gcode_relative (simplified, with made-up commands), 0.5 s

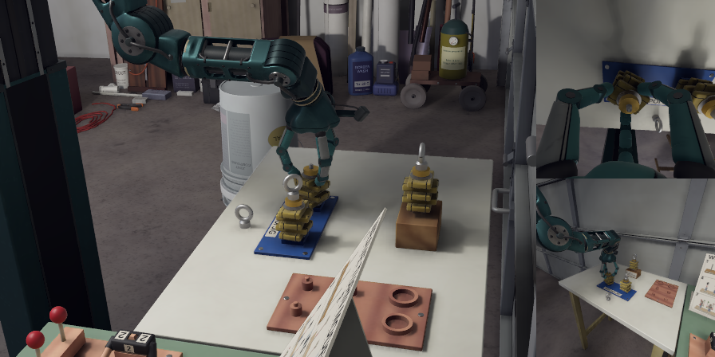R 497 150 77, 0 0 -100, -22 -98 0, 45, tips 0 -30 152, 25 14 152, -29 17 152. Base. Camera 1071 -977 647, -47 78 -42, 87 49 -5

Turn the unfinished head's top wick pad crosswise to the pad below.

G91 G1 X-1.0 Y-0.1 Z0.5 A0.0 B0.0 C9.2 S30.4
